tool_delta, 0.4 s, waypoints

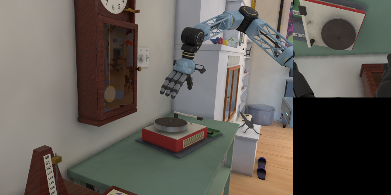R 169 185 1109, -16 98 13, -58 1 -81, 152, tips 0 -119 156, 30 119 160, 0 119 160, -30 118 160. Camera 1220, 0 19 98, 100 -2 0

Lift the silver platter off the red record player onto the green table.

R485485565501522516500t500499500i500500501m500500501r500500501
